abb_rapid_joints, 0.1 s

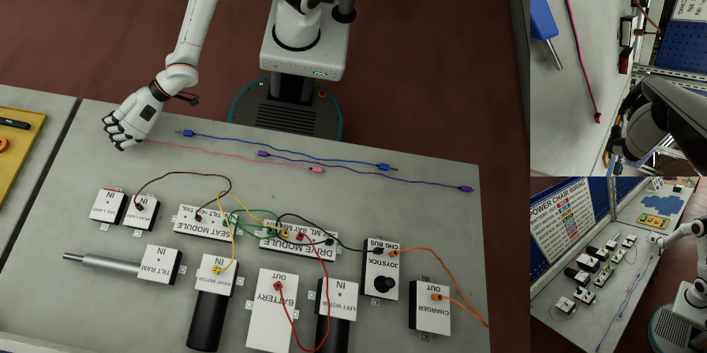R joints 38 27 121 26 -38 -69, 545 -485 907, 0 -84 -54, 100 0 -1, 13, tips 25 42 155, 25 91 156, 9 62 105, -14 57 94, -30 55 85. Torso joints 505. Base. Camera 968 47 1790, -37 -6 -93, -18 98 1
MoveAbsJ [38.5,26.9,120.6,26.2,-37.8,-69.4], vmax, fine, tool0;
g_MoveTo 12.9;
Set_thumb [24.8,42.3,154.9];
Set_index [24.7,91.4,156.5];
Set_middle [9.0,61.7,105.0];
Set_ring [-14.3,57.2,94.0];
Set_little [-30.0,55.1,84.9];
Set_torso [504.9];
Set_base [0.0,0.0,0.0];

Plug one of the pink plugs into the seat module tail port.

MoveAbsJ [38.8,29.1,120.0,25.5,-39.6,-67.8], vmax, fine, tool0;
g_MoveTo 8.7;
Set_thumb [24.8,46.3,153.0];
Set_index [24.7,87.4,154.4];
Set_middle [9.0,61.7,103.0];
Set_ring [-14.3,57.2,92.0];
Set_little [-30.0,56.1,82.9];
Set_base [-0.1,0.0,0.0];
